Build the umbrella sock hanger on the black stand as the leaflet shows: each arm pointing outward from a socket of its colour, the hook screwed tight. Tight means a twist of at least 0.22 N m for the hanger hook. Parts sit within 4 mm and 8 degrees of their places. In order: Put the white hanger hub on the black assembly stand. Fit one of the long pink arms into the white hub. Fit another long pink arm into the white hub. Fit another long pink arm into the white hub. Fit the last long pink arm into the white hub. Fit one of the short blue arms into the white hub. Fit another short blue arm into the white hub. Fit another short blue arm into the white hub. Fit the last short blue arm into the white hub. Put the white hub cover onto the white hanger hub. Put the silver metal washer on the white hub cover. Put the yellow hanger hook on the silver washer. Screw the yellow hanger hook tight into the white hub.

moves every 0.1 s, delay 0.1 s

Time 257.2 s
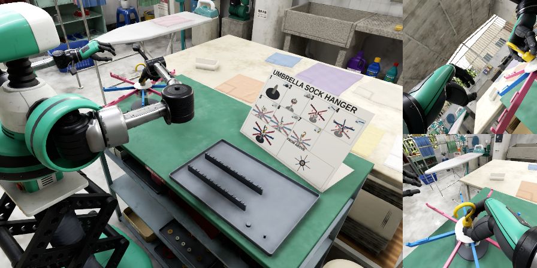C537 R434644542440574530546500589021t516528624i524563625m507564625r491541557l479540553e485606427 L392628571565553554441581492018t515470625i524437625m506437625r490460566l479461560e278626495

R499501497500530500500r499501499l500501499
R499501498500530500500
R498501498500531500500
R499501499499531500500t501521494r500502499l500501499e484499522
R498501499499531500500
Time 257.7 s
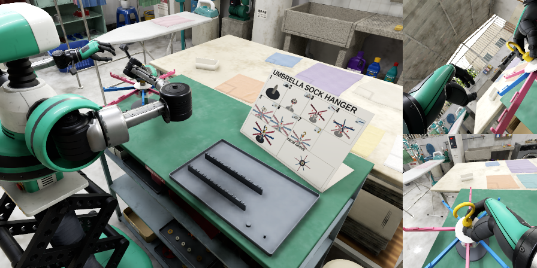C537 R433644542463574556584500555021t516528624i524563625m507564625r490542556l478542551e481607433 L392628571565553554441580492018t515470625i524437625m506437625r490460566l479461560e278626495

R498501499499531500500
R498501499499531500500
R498501499499531500500e468499529
R498501500499531500500t501522493i499493498
R497501500500529500500
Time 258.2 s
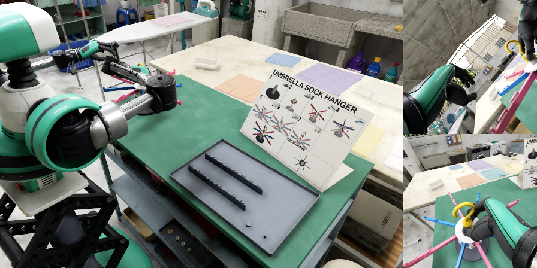C537 R433643542497574567600500505021t516527624i524563625m507563625r490543556l478542551e466606447 L392628571565553554441580492018t515470625i524437625m506437625r490460566l479461560e278626495

R497501500500528500500
R498501501500524500500
R499501501499517500500
R499501500499510500500
R500501500500505500500
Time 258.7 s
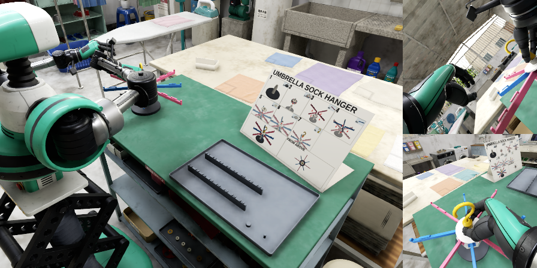C537 R433643542521574564595500469021t516527624i524563625m507563625r490543556l478542551e452608455 L392628571565553554441580492018t515470625i524437625m506437625r490460566l479461560e278626495

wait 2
Rt500518495i499495499m499491496
Rt500507499i500498500m500496499
Rt500499500i500501500m500501500
Rt500499500
Rt500499500i500502500m500502500
Rt500499500i500503500m500503500
Rt500496500i500506500m500506500r500500501l500500501
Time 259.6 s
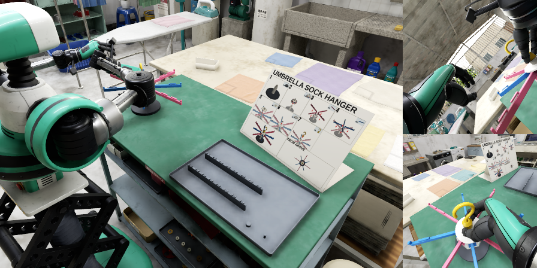C537 R433644542522574564595500468026t516524625i524565625m507565625r490543556l478542551e451609455 L392628571565553554441580492018t515470625i524437625m506437625r490460566l479461560e278626495

Rt500490499i500511500m500511500r500498504l501498503
Rt500490499r500499504l501497504
Rt500495499r500498507l500499503
Rt499500500l500499502
Rt500502500m499501500r500500504l500500502
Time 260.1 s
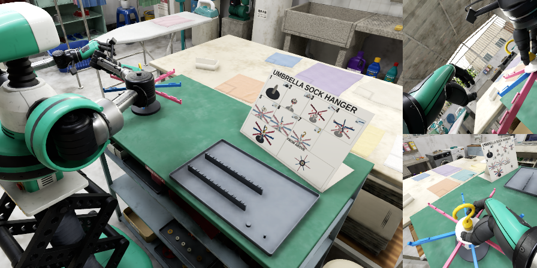C537 R433644542522574564595500468047t515515624i524576625m507576625r490541562l478540555e451609455 L392628571565553554441580492018t515470625i524437625m506437625r490460566l479461560e278626495

Rr500500502
Rr500500502l500500502
R500500500500499500500e501496500
R501500500500495500500l500500502
R502499499500489500500
R504499499500479500500
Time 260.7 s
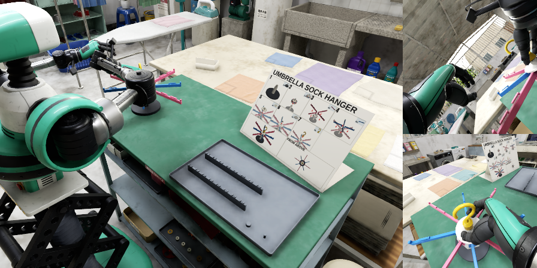C537 R433644542517574565597500475045t515516624i524576625m506577625r490541566l478540558e454608454 L392628571565553554441581492018t515470625i524437625m506437625r490460566l479461560e278626495

R505499499500470500500l501500501
R505499499500463500500e548495467
R505499500500459500500e547495462
R504499501500458500500l500499501e542498460
R504499502500458501500e535500461
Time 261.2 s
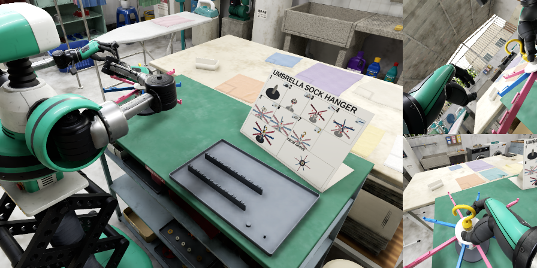C537 R434644542481575564596500529045t515516624i524576625m506577625r490541566l479540559e476606438 L392628571565553554441581492018t515470625i524437625m506437625r490460566l479461560e278626495

R504500502500457501500e528500465
R504500502500458501500e520498473
R503499503501462500500e511496484
R502497504501467501500
R502497504501470501500
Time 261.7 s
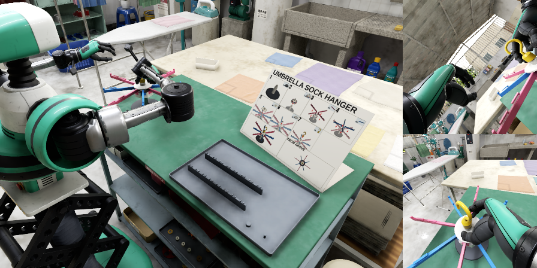C537 R433644542444575536554500584045t515516624i524576625m506577625r490541566l479539560e484605427 L392628571565553554441580492018t515470625i524437625m506437625r490460566l479461560e278626495

R502498504501471500500
R502499504501471500500
R501499504500470501500
R500499505500468500500
R498499504501467500500
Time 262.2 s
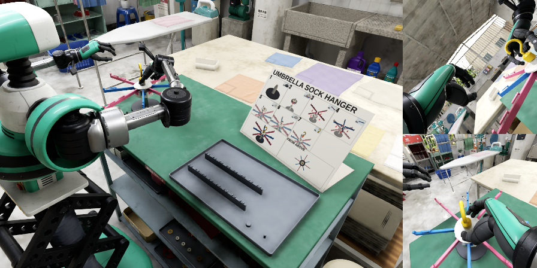C537 R434644543433574503506501600045t515516624i524576625m506577625r490541566l479539560e478614436 L392628571565553554441580492018t515470625i524437625m506437625r490460566l479461560e278626495

R498500503501473500500
R498500501501482501500
R500500500501491500500
hold
hold
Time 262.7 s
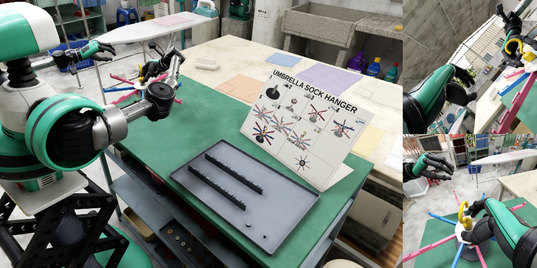C537 R433644543435574481472500596045t515516624i524576625m506577625r490541566l478539560e466615446 L392628571565553554441580492018t515470625i524437625m506437625r490460566l479461560e278626495

hold
hold
Rt500503500i500497500m500497500
Rt500505500i500495500m500495500
Rm500495500
Rt500504500i500496500m500495500
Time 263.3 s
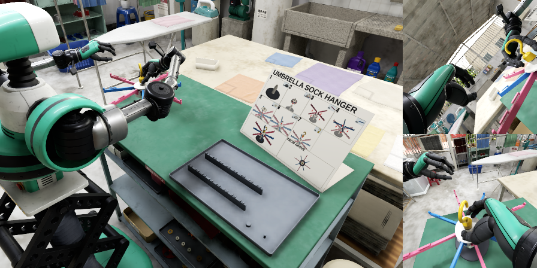C537 R433644543436574481472500596039t515520624i524573625m506574625r490541566l478539560e466615446 L392628571565553554441580492018t515470625i524437625m506437625r490460566l479461560e278626495

Rt500503500i500496500m500495500
Rt500503500i500496500m500495500
Rt500503500i500496500m500495500
Rt500503500i500496500m500495500
Rt500503500i500496500m500495500
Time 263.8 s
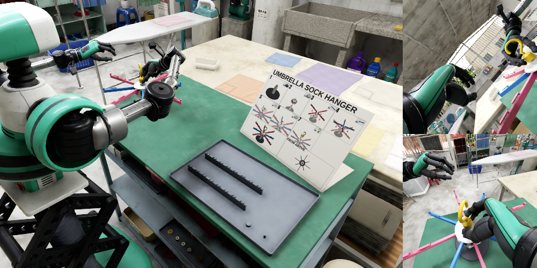C537 R433644543436574481472500596028t515524624i524567625m506566625r490541566l478539560e466615446 L392628571565553554441580492018t515470625i524437625m506437625r490460566l479461560e278626495

Rt500504500i499496500m500498500
Rt499501500i499500500m500500499
Rt500507499i499497499m500496498r500500499l500501499
Rt501515496i499493498m500491497r500500497l501500497
Rt502520494i499489497m500489496
Rr500500497l501501497
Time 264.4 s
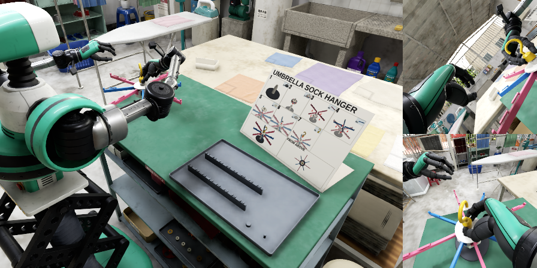C537 R433644543436574481472500596022t515527624i524564625m506564625r490540563l479539558e466615446 L392628571565553554441580492018t515470625i524437625m506437625r490460566l479461560e278626495

Rt502520494i499489497m499488496r500500497l501501497
R500499500500501500500
R500499499500504500500r500500497l500500498
R500499498500509500500i498490497r500500497l500500498
R500499497500517500500
R501500497500523500500m500490496r500501498l500501498
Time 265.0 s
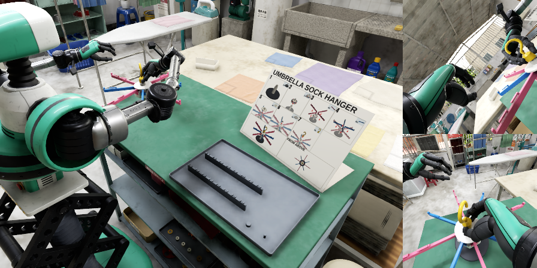C537 R434644543434575490484500599021t515527624i524563625m505562625r490540559l479540553e472616441 L392628571565553554441580492018t515470625i524437625m506437625r490460566l479461560e278626495

R501500496500527500500t502518495i498492497m500492496r500501498l500501498
R500500496499529500500t502514496i499493498m500493497e526481471
R499500496499529501500r499501499l500501499
R499501496499529501500t502516496e513475484
R499501496500529501500r499501499e507485490
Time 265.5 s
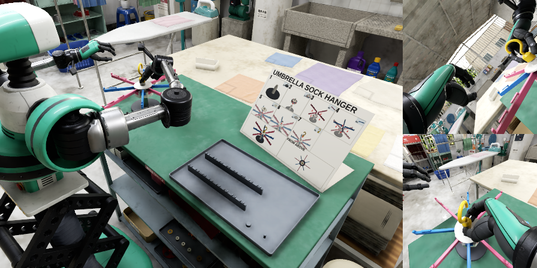C537 R434644543436575519528500596021t515527624i524563625m506562625r490542557l478541551e484608428 L392628571565553554441581492018t515470625i524437625m506437625r490460566l479461560e278626495

R498501496500529500500r500502499e502493497
R498501497500530500500t501518495i498491497m500492497e498498503
R498501498499531500500t501519494i498490496m500491496
R498501499499531501500t502520493i498489496m500490496
R498501499500531501500t502520494
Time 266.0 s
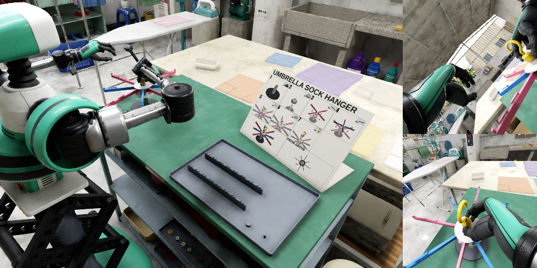C537 R434644542456574550575500566021t515527624i524563625m506562625r490543556l478542551e483606430 L392628571565553554441580492018t515470625i524437625m506437625r490460566l479461560e278626495

R498501499500531500500i498490497m500491497e482500523
R498501500499531500500
R497501501499531500500
R498501501499531500500e469500531
R498501501499531500500
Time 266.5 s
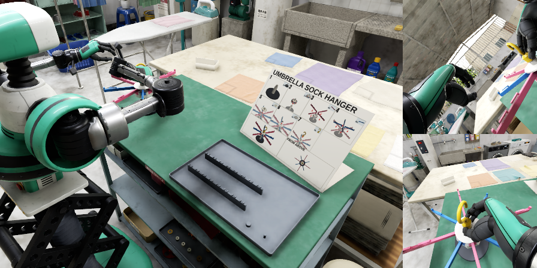C537 R433643542483574565597500525021t515527624i524563625m506562625r490543556l478542551e472607442 L392628570565553554441580492018t515470625i524437625m506437625r490460566l479461560e278626495

R498501501499531500500
R498501502499529500500
R498501502499527500500
R499502501499521500500e468501517
R500502501499515500500
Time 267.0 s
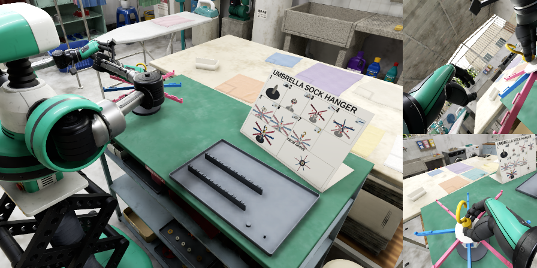C537 R433643542515574566597500477021t514527624i524563625m506561625r490543556l478542551e454608454 L392627571565553554441580492018t515470625i524437625m506437625r490460566l479461560e278626495

R501502501499508500500
hold
Rt503522493m500492497
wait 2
Rt502511498i499495499m500496499
Rt500499500i500499500m500499500
Ri500501500m500501500
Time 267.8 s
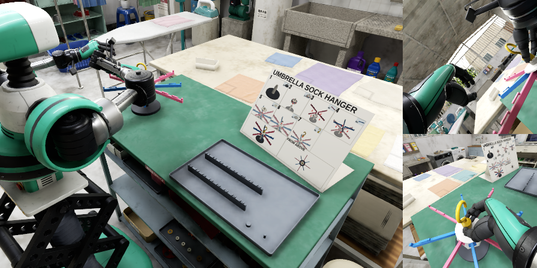C537 R433643542522574564595500469022t515526624i524564625m506562625r490543556l478542551e451608455 L392627571565553554441581492018t515470625i524437625m506437625r490460566l479461560e278626495

Rt500499500i500502500m500502500
Rt500499500i500503500m500503500
R500501500t500498500i500503500m500503500
Rt501493500i500508500m500511500r500498504l500498502
Rt501491500i500510500m500512500r500499503l501497503
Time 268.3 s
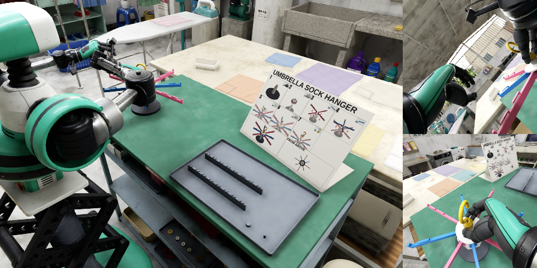C537 R433644542522574563595500468035t515520624i524570625m506570625r490542558l478541552e451608455 L392628571565553554441580492018t515470625i524437625m506437625r490460566l479461560e278626495

Rt501494500r500498507l500498505
Rt500498500r500500504
Rt500501500r500500504l500500503
Rr500500502
Rr500500502l501500502
hold
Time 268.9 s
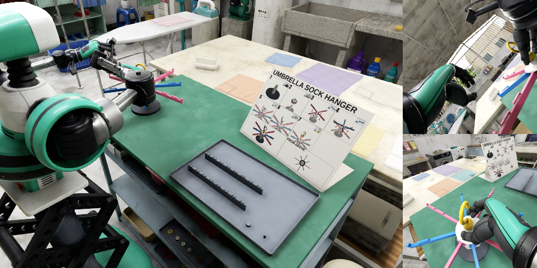C537 R433644542522574563595500468045t515517624i524576625m506577625r490542564l479539558e451608455 L392628571565553554441580492018t515470625i524437625m506437625r490460566l479461560e278626495

R500500500500497500500r500499502l500500502
R501500499500492500500
R503499499500483500500l500500501
R505499500501473500500
R506499500501465500500e547495470
R506499499500461500500e548494464
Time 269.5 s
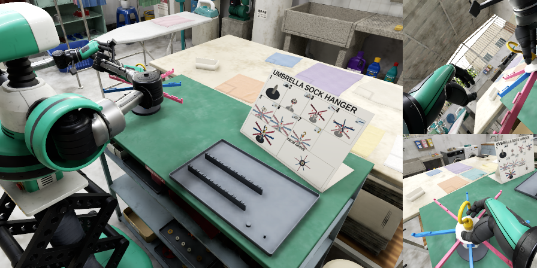C537 R433644542503574567600500496045t515517624i524576625m506577625r490540566l478539559e465607447 L392628571565553554441581492018t515470625i524437625m506437625r490460566l479461560e278626495

R505499500500459501500e545497460
R504499501500458501500e539500459
R504500502500457500500e531500463
R503500502500457500500e523499470
R503500503500460501500
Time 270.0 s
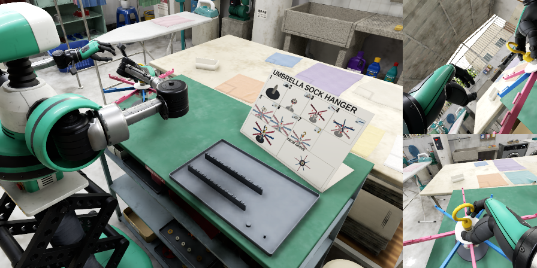C537 R434644542458575552578500563045t515517624i524576625m506577625r490540566l478539559e483606430 L392628571565553554441580492018t515470625i524437625m506437625r490460566l479461560e278626495

R503498503501465501500
R503497504501469501500
R502498504501471500500
R502498505501471500500
R501499504501471500500
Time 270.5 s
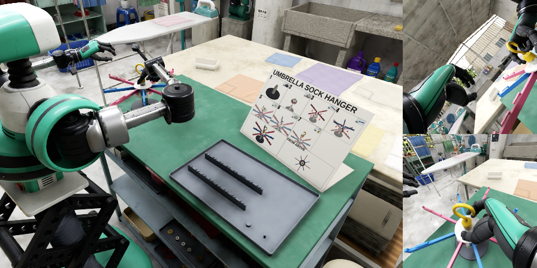C537 R434644543436575517526500597045t515517624i524576625m506577625r490540566l478539559e483609430 L392627571565553554441580492018t515470625i524437625m506437625r490460566l479461560e278626495

R500499504501469501500
R499500504501467500500
R498500503501470500500
R498500502501478500500
R499500501500487500500
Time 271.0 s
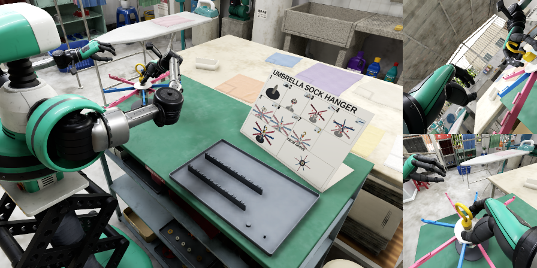C537 R433644543434574486479500598045t515517624i524576625m506577625r490540566l478539559e469616444 L392628571565553554441580492018t515470625i524437625m506437625r490460566l479461560e278626495

hold
R501499499
hold
hold
hold
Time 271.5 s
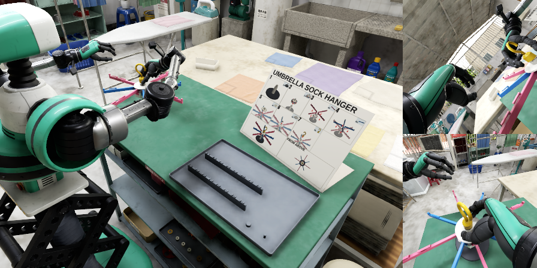C537 R433644543436574481472500596045t515517624i524576625m506577625r490540566l478539559e466615446 L392628571565553554441580492018t515470625i524437625m506437625r490460566l479461560e278626495

Rt500504500i500496500m500497500
R500500500t500505500i500495500m500496500
Rt500505500i500495500m500496500
Rt500504500i500495500m500496500
Rt500504500i500495500m500496500
Rt500504500i500495500m500496500
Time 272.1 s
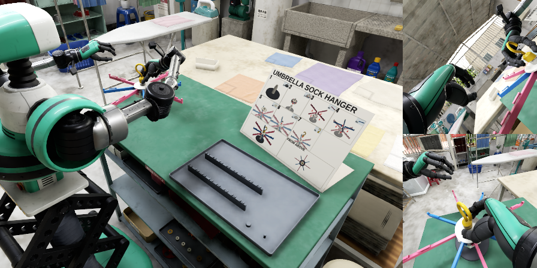C537 R433644543436574481472500596033t515522624i524570625m506571625r490540566l478539559e466615446 L392628571565553554441580492018t515470625i524437625m506437625r490460566l479461560e278626495

Rt500504500i500495500m500496500
Rt500505500i500495500m500496500
Rt500505500i500495500m500496500
Rt500499500i500499500m500496501
Ri500500499m500496500
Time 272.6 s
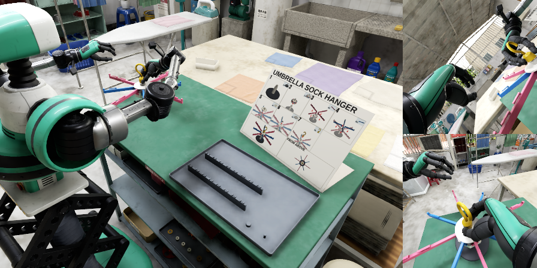C537 R433644543436574481472500596024t515526625i524565626m506565625r490540566l478539559e466615446 L392628571565553554441580492018t515470625i524437625m506437625r490460566l479461560e278626495

Rm500498500
R500500499500501500500t500511498i499494499m500498499
R500500499500505500500t501519495i499490498m500495497r500500497l501500498
R501500499500510500500m500493497
R501499498500517500500r500500497l501501497
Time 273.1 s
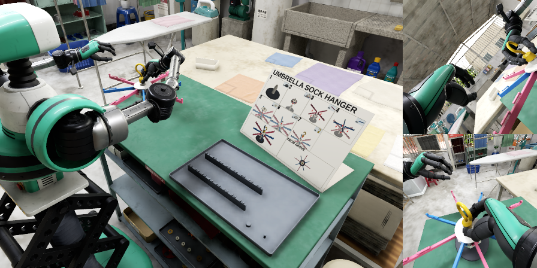C537 R433644543435574485479500598021t514527624i524564626m506564625r490540564l479539558e470616443 L392628571565553554441580492018t515470625i524437625m506437625r490460566l479461560e278626495

R501499497500523500500t502516496i498490497r500500497l501500497
R501500496500528500500r500500497e531490466
R501500496500529500500r500500497l500500498e525480472
R500500496500529500500t503518495i498490497r500500497l500500498
R499501496500529501500t503521494i498489497m500492497l500500498e512477485
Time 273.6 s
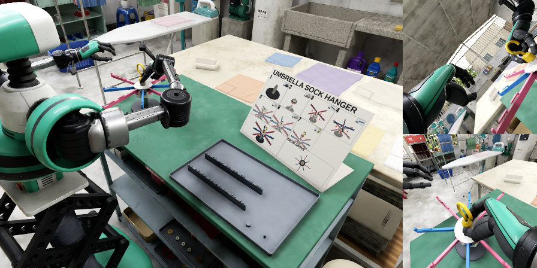C537 R434644543436575516524500597021t515527624i524563626m506563625r490540560l479539554e483610430 L392628571565553554441580492018t515470625i524437625m506437625r490460566l479461560e278626495

R499501496500529501500t503522493i498488496r500501497l500501498e507485491
R499501497499529501500t503522493i498487496m499491496e502494497
R499501497499530500500m499491496l500501499
R498500498500531500500r499501499l500501499
R498500499500531500500
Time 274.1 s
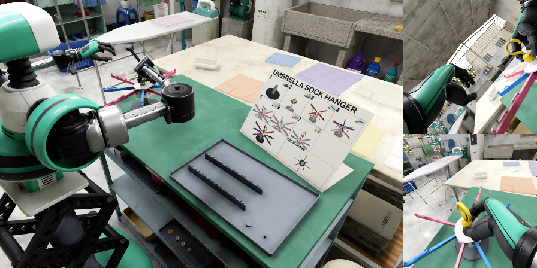C537 R434644542451574546568500573021t515528624i524563626m506563625r490541557l479541552e484606428 L392628571565553554441580492018t515470625i524437625m506437625r490460566l479461560e278626495

R498500499500531500500e485500521
R498500499499531500500t503522493m500492497r500502499l500501499
R498500500499531500500
R498500500499531500500
R498501500499531500500e469499530
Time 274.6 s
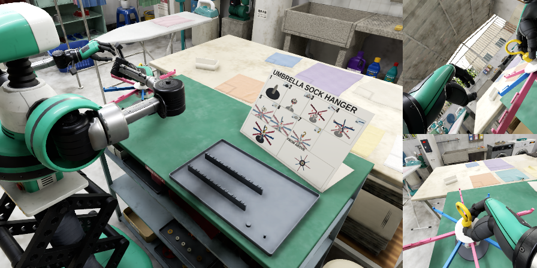C537 R433644542480574564596500529021t515527624i524563626m506562624r490543556l478542551e474607440 L392628571565553554441580492018t515470625i524437625m506437625r490460566l479461560e278626495

R498501501499531500500
R498501501499531500500
R498501501499529500500
R499501501499526500500
R499501501499520500500
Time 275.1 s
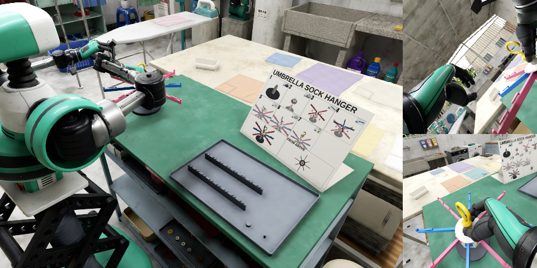C537 R433643542513574566598500480021t514527624i524563626m506562624r490543556l478542551e457608452 L392627571565553554441581492018t515470625i524437625m506437625r490460566l479461560e278626495

R500501501499514500500e478499511
R501501501499508500500
hold
hold
Rt503516496i498491497m500495499
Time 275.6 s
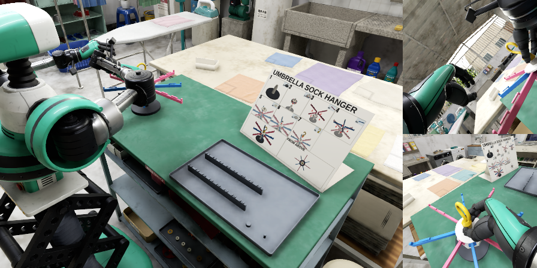C537 R433643542521574564595500468022t514526625i524563626m506563625r490543556l478542551e451608455 L392628571565553554441581492018t515470625i524437625m506437625r490460566l479461560e278626495

Rt501505499i499497499m500499499
Rt500499500i500501500m500501500
Rt500499500i500501500m500501500
Rt500499500i500502500m500502500
Rt500499500i500503500m500503500
Rt501495500i500508500m500507500r500499502l500499501
R500500499500500500500t501490500i500512500m500511501r500498504l500498504
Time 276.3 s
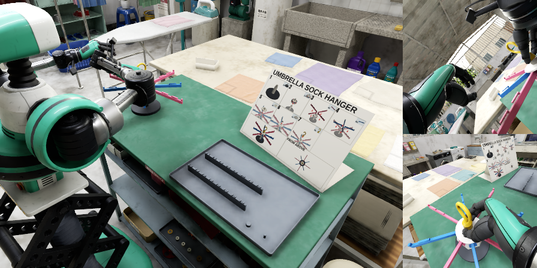C537 R433644542522574563595500468030t514522625i524567626m506567624r490543556l478542551e451608455 L392628571565553554441580492018t515470625i524437625m506437625r490460566l479461560e278626495

Rt501490500m500510501r500496505l501497504
Rt501496500r500498506l501499505
Rt500501500r500500504
Rr500501503l500500503
Rr500500502
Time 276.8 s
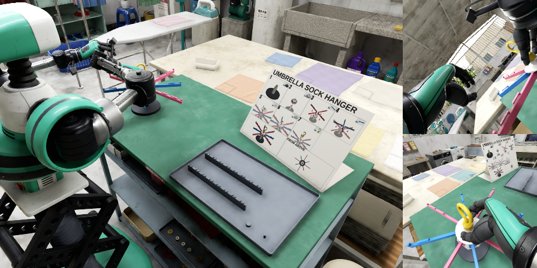C537 R433644542522574563595500468046t515516625i524577626m506576625r490541564l478539558e451608455 L392628571565553554441580492018t515470625i524437625m506437625r490460566l479461560e278626495

Rr500500502l500500502
R500500500500499500500r500500502
R501500500500494500500
R502499500500487500500l501500501
R504499499500477500500
R505499499500468500500e544495473
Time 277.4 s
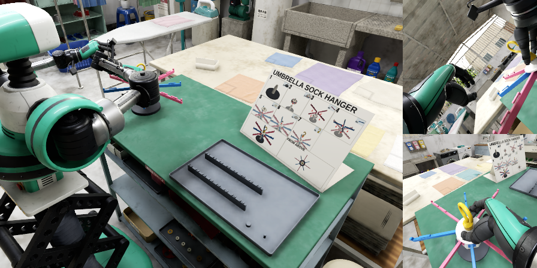C537 R433644542510574566599500485045t515517625i524577626m506576625r490541566l479540559e459608452 L392628571565553554441581492018t515470625i524437625m506437625r490460566l479461560e278626495

R505500499500462500500e548496466
R505499500500459500500e546497461
R504500500500458501500e541500460
R504500501500457501500e534500462
R504501502500457501500e526500467
